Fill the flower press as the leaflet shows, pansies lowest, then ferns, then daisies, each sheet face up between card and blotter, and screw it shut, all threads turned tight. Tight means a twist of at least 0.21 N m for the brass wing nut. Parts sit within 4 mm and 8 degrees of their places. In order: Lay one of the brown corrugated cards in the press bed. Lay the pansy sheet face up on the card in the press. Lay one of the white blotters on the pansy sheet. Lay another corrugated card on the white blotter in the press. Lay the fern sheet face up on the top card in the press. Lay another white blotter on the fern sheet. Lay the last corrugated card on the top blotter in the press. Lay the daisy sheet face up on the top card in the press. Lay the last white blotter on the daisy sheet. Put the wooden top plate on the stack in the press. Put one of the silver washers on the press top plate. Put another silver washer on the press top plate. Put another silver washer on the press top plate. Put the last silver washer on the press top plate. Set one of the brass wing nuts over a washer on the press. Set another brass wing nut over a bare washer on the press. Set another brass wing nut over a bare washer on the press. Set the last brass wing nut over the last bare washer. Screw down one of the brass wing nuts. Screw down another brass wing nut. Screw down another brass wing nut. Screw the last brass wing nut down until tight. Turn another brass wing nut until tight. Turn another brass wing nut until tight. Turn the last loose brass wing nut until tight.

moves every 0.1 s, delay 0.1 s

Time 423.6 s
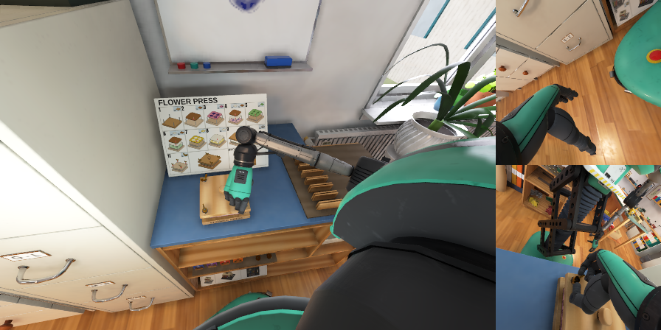C546 R500624329500600500470500405007t517531607i518563608m506543574r490540566l479539559e577575314 L418728186502592461552466422096t515512623i521394624m504394625r487393622l472396602e426593166 E467543

R500500501501559500500
R501500501501560500500
R501499501501558501500
R501499499501554501500e529471485
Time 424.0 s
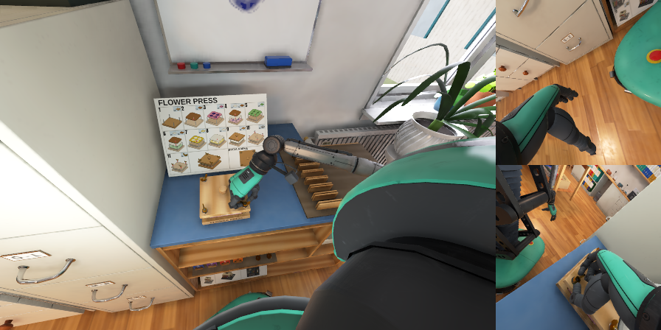C546 R501625329501600500409501458007t517531607i518563608m506543574r490540566l479539559e595567305 L418728186502592462552466422096t515512623i521394624m504394625r487393622l472396602e426593166 E467543

R499499498501552501500e518499476
R499500498501552501500e509527465
R500500499501555501500
R501499500502558500500t502501499e485559454
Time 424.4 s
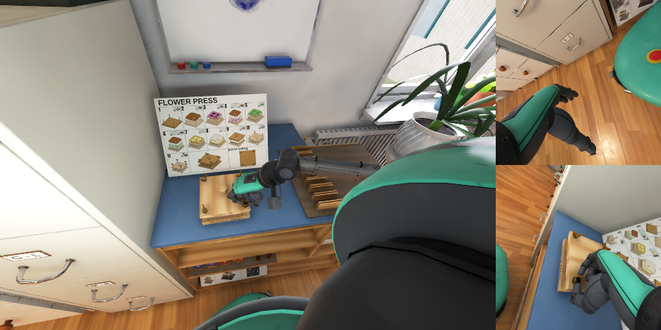C546 R501625328500600499405501530008t517531607i518563608m506543574r490540566l479539559e603565296 L418728186502592461552466422096t515512623i521394624m504394625r487393622l472396602e426593166 E467543

R501498500502560500500
R500498500502561499500
R500498499501561499500
R499498499501561499500
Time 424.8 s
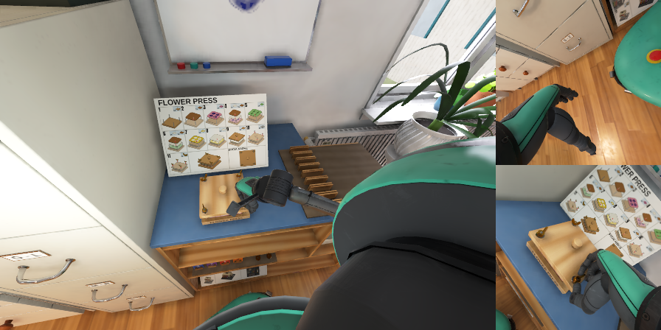C546 R501625329499600499457500590008t518531606i518563608m506543574r490540566l479539559e593588279 L418728186502592462552466422096t515512623i521394624m504394625r487393622l472396602e426593166 E467543

R499495499501549499500
R498487499501520499500
R499482500500488499500e508494511
R500488502499462499500e540477516
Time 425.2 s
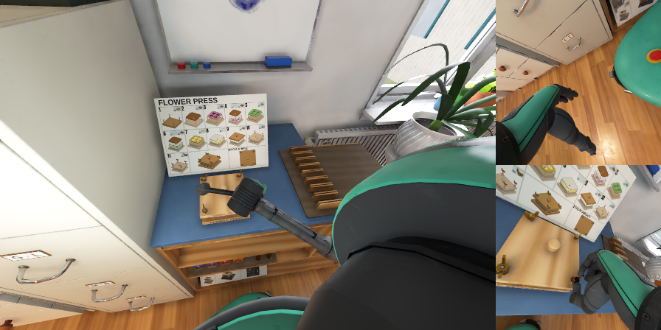C546 R502622329499600500517500599008t517531607i518563608m506543574r490540566l479539559e573602272 L418728186502592461552466422096t515512623i521394624m504394625r487393622l472396602e427593166 E467543

R501496502499447499500
R500500501499441500500t499500500
R499499500499440501500
R498500499499439501500
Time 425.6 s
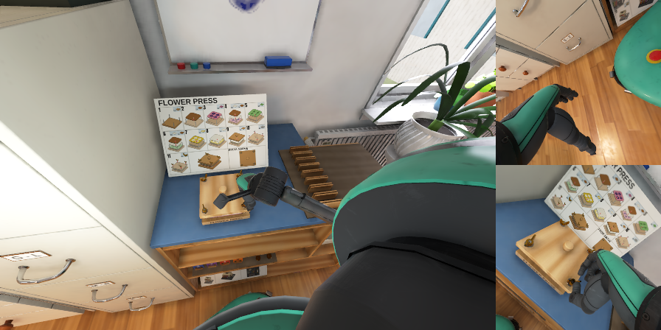C546 R501620329501600500454500589007t518531606i518563608m506543574r490540566l479539559e591589279 L418728186502592462552466422096t515512623i521394624m504394625r487393622l472396602e426593166 E467543

R498500500499440501500
R499499501499443501500e511452539
R500498502499445501500
R500499502498444501500e484499525
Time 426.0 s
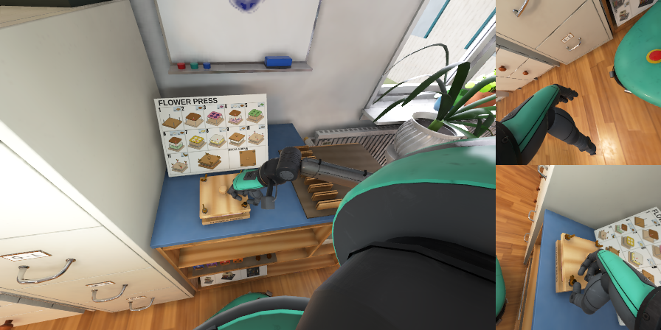C546 R501620328502600500404501527007t517531606i518563608m506543574r490540566l479539559e603567294 L418728186502592461552466422096t515512623i521394624m504394625r487393622l472396602e426593166 E467543

R499499501498442502500
R498498499498440502500
R498498499498439501500
R498499499499439500500
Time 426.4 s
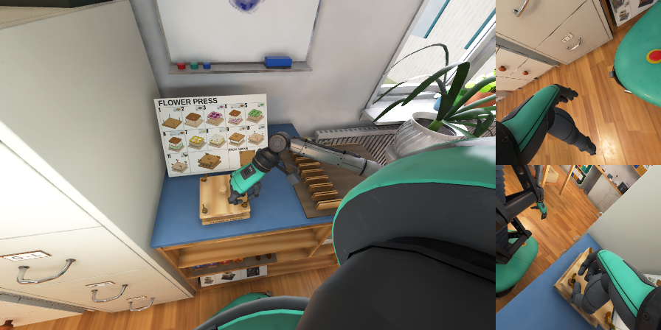C546 R501620329500600501413500450007t517531606i518563608m506543574r490540566l479539559e593571304 L418728186502592462552466422096t515512623i521394624m504394625r487393622l472396602e426593166 E467543

R498499499499439500500
R499499499499439500500e455499529
R499498499499445499500e463486530
R500498500499465499500
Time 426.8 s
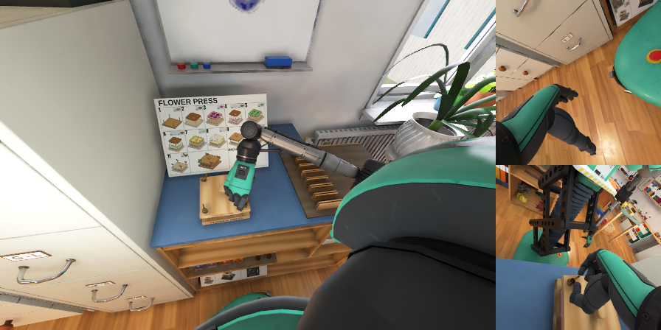C546 R500620328499600500480500402007t517531606i518563608m506543574r490540566l479539559e575575315 L418728186502592461552466422096t515512623i521394624m504394625r487393622l472396602e426593166 E467543

hold
R501500500
hold
hold
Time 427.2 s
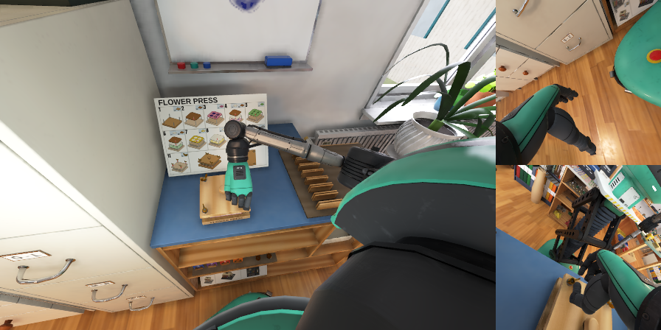C546 R500619328499600500510500401007t517531606i518563608m506543574r490540566l479539559e569572319 L418728186502592461552466422096t515512623i521394624m504394625r487393622l472396602e426593166 E467543

hold
R500510500501508500500e507493502
R501518499501518500500e515491499
R502515500500535500500
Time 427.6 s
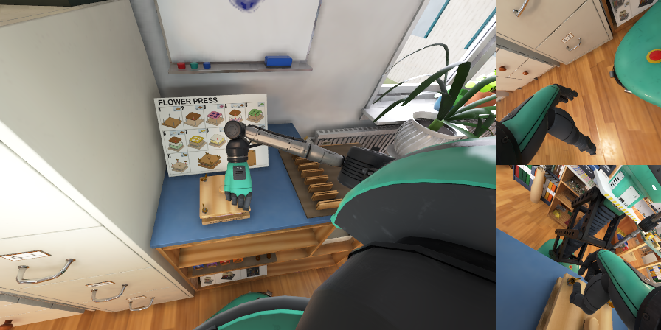C546 R500621328500600500507500400007t517531606i518563608m506543574r490540566l479539559e570571320 L418728186502592462552466422096t515512623i521394624m504394625r487393622l472396602e426593166 E467543

R501506500500550500500
R501501501501558500500
R501500501501560500500
R501499500501560501500
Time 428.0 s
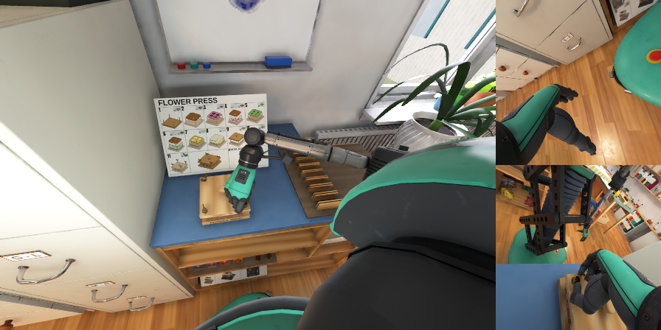C546 R500625328501600500448500415007t517531606i518563608m506543574r490540566l479539559e583568315 L418728186502592461552466422096t515512623i521394624m504394625r487393622l472396602e426593166 E467543

R501499500501559501500
R501500500501552501500
R501500500501545501500t502500501
R501500499501541501500i500501500
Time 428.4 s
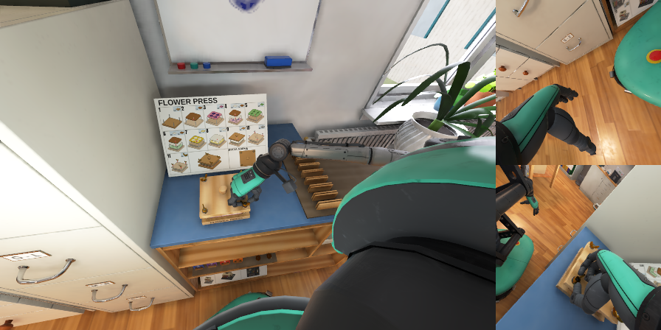C546 R501625329501600500403501478007t517531606i518563608m506543574r490540566l479539559e599555308 L418728186502592462552466422096t515512623i521394624m504394625r487393622l472396602e426593166 E467543

R500499499501540501500e510490492
R500499498501539501500e507504490
R499500498501541501500i500499500e505525484
R499500499501548501500t502500499i500499500e499548476
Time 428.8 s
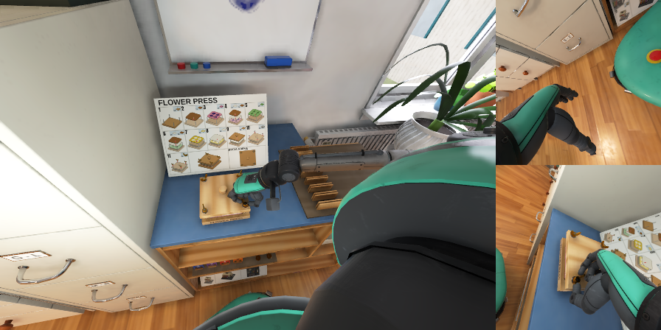C546 R501625329501600500406501533008t517531607i518564608m506543574r490540566l479539559e603550305 L418728186502592461552466422096t515512623i521394624m504394625r487393622l472396602e426593166 E467543

R501499500501556500500
R502498500501560500500t502501499
R501498499502561500500
R500498499502561499500
